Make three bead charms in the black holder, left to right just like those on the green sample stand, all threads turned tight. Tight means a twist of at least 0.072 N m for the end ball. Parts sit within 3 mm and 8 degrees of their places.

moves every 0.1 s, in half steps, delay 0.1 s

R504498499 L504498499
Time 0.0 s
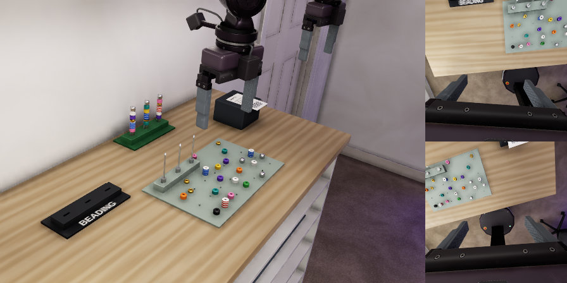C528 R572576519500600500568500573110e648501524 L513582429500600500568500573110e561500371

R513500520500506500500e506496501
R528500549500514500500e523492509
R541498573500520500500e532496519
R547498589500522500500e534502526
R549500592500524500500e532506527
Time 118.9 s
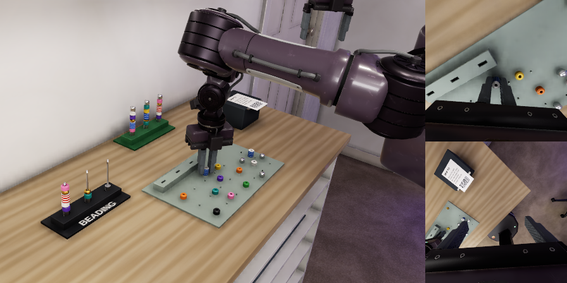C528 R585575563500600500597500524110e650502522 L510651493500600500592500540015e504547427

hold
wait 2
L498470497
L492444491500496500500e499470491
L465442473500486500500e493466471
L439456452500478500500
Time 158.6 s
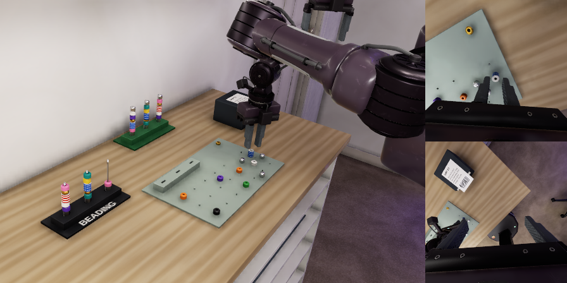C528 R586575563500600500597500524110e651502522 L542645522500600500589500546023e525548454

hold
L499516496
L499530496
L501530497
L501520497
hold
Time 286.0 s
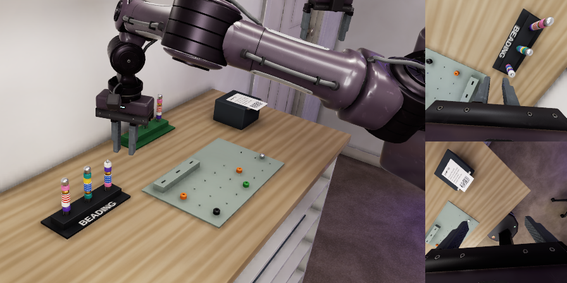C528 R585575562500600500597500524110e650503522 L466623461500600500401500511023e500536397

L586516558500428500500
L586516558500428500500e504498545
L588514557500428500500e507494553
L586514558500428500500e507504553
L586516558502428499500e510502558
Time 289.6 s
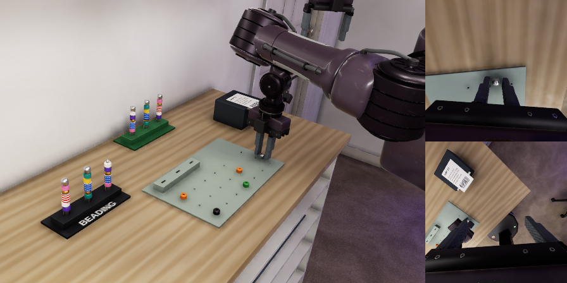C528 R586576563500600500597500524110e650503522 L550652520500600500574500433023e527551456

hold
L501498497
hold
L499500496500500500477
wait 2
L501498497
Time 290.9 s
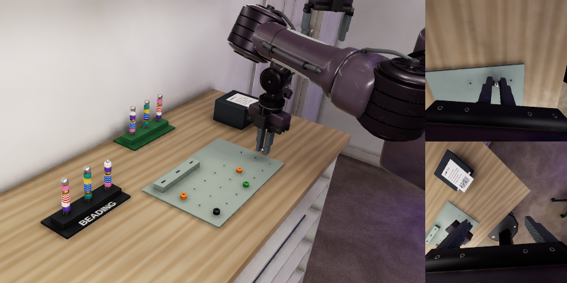C528 R586576563500600500597500524110e650503522 L549646520500600500576500435014e525548454

L414464442500442500500e450468442
L410474440500438500500e452478438
L410478440500436500500e455490436
L411478442500438500500e463484438
L411478442500438500500e470482441
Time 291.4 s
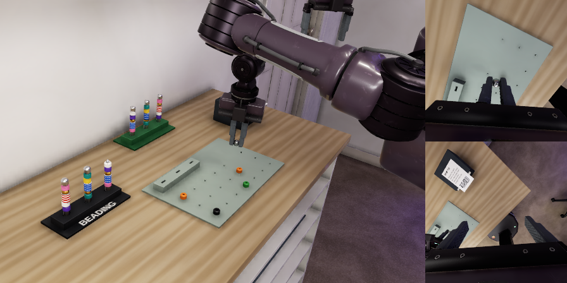C528 R585576562500600500597500524110e650503522 L527636505500600501599500483014e511542437

L411478442500436500500e473490441
L411478439499436498500e477498443
L410478440500436500500e483492449
L410478440498438501500e488488453
L411476442498438501500e491492458
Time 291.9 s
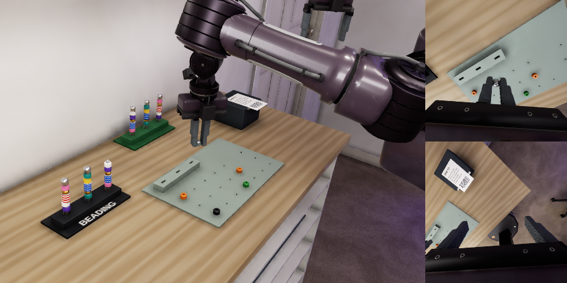C528 R585575562500600500597500524110e650503522 L501630490500600500590500543014e503538418

L414478442500436500500e492500462
L412476443500436500500
L411476442500438500500
L414478442498438501500
L415478444498440501500
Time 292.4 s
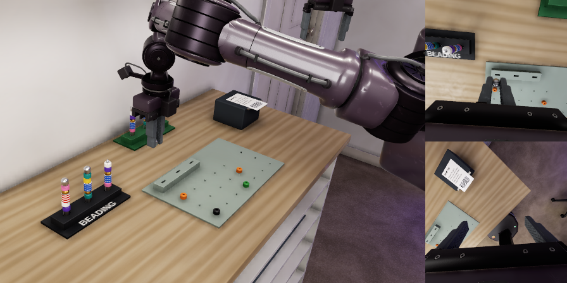C528 R585575562500600500597500524110e650503522 L476624474501600500549499587014e500537405

L420480448499442503500
L437484456499452503500e501498504
L453488466500464500500
L473496482500480500500
L489508491499490503500
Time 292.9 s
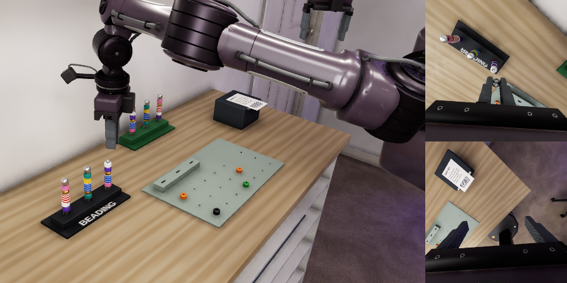C528 R585575562500600500597500524110e650503522 L455620461500600500501500600014e500538403

hold
L503500498500500500500
L504498499
hold
hold
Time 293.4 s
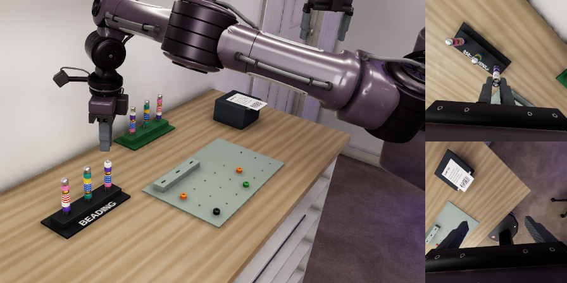C528 R585575562500600500597500524110e650503522 L453621460500600500497500600014e500539403

hold
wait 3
L507516500
L509530499
L506530498
L504522499
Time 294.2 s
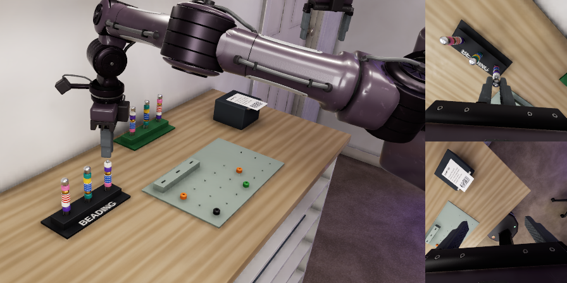C528 R585575562500600500597500524110e650503522 L454626460500600500497500600014e499540403

L504516499
L504510499
hold
hold
L503502498
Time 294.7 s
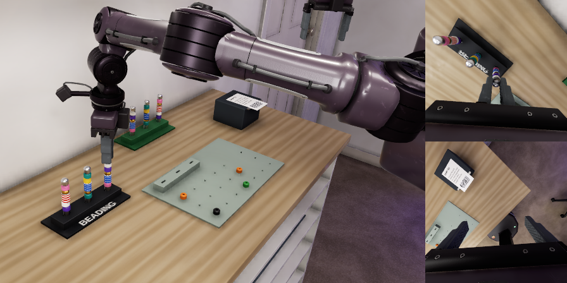C528 R585575562500600500597500524110e650503522 L454629460500600500497500600014e499542403

hold
L503502498500508500500
L503502498500544500500
L503502498500582500500e503488515
L504502499500600500500
L504502499500606500500
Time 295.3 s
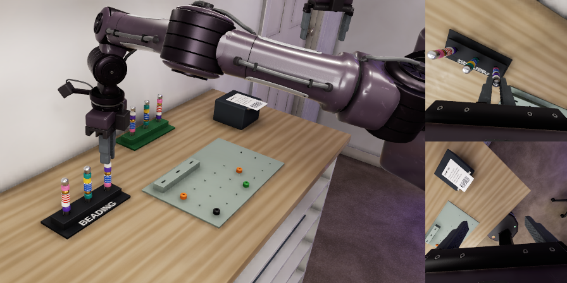C528 R585575562500600500597500524110e650503522 L454629460500600500529500596014e499541403

L503502498500606500500
L502502499500606500500
L503502498500604500500
L503502498500604500500
L503502498500606500500e501504512
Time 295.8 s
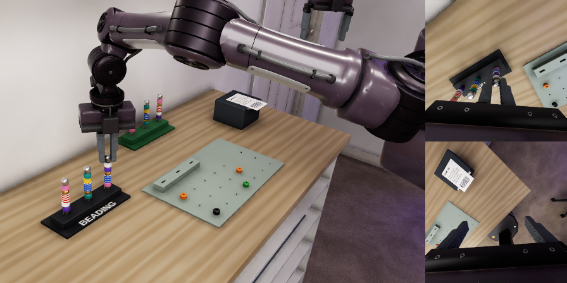C528 R585575562500600500597500524110e650503522 L454629460500600500596500528014e500538404

L504502499500606500500
L503502498500604500500e501502509
L503502498501604502500e498508508
L503502498500604500500
L503502498500606500500e501502512
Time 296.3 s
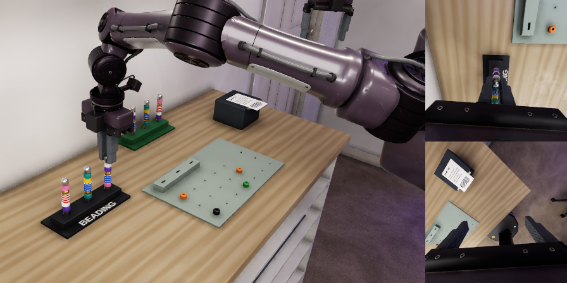C528 R585575562500600500597500524110e650503522 L454629460500600500575500434014e500537404

L502502499500606500500
L502502499500604500500e499508510
L503502498500604500500
L503502498502606499500e499506510
L503502498502606499500e499508506
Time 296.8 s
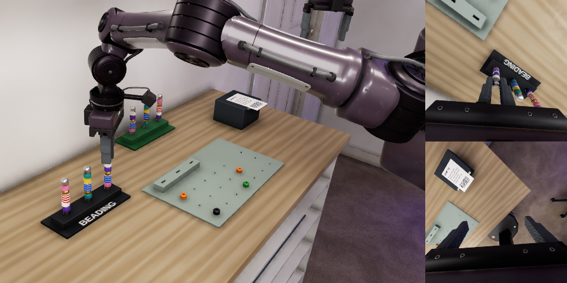C528 R585575562500600500597500524110e650503522 L454629460500600500486500401014e500537405

L503502498500604500500
L503502498500604500500e500506507
L503502498500604500500
L503502498500606500500e500506507
L503502498500606500500
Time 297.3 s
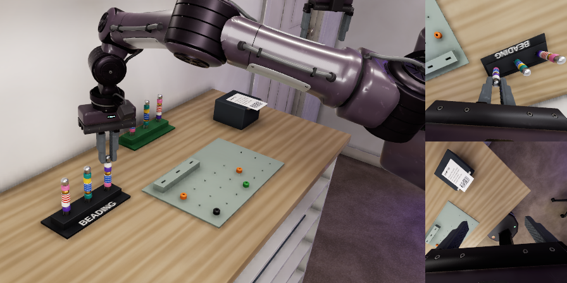C528 R585575562500600500597500524110e650503522 L454629460500600500409500458014e500537405

L503502498502604499500e500504507
L503502498500604500500
L503502498500604500500e501502512
L503502498500598500500
L503502498500562500500
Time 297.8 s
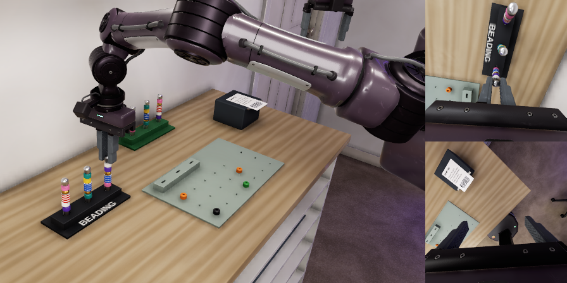C528 R585575562500600500597500524110e650503522 L454629460500600500415500553014e500536405

hold
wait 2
L503502498500500500510
L503502498500500500508
hold
hold
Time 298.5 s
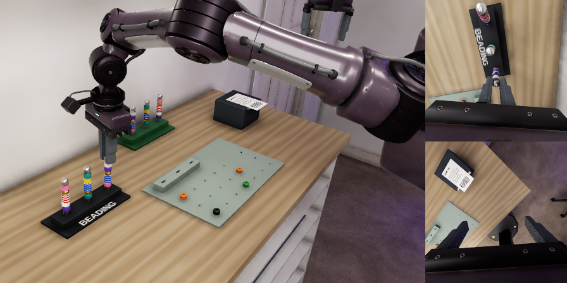C528 R585575562500600500597500524110e650503522 L454629460500600500433500574014e501536405

hold
L502496499
L503494498500492500500
L504490499500476500500
L504490499500448500500
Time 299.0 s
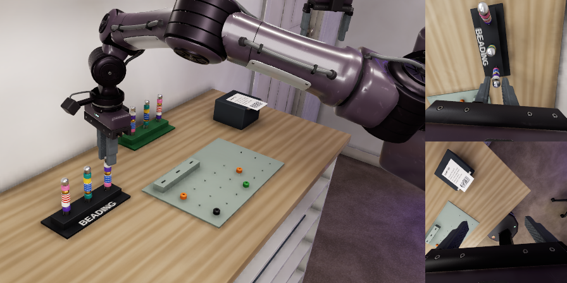C528 R585575562500600500597500524110e650503522 L454629460500600500429500571022e500536405

L503494498500418500500
L503498498500398500500
L503498501500392500500
L504498499500392500500
L504498499500392500500
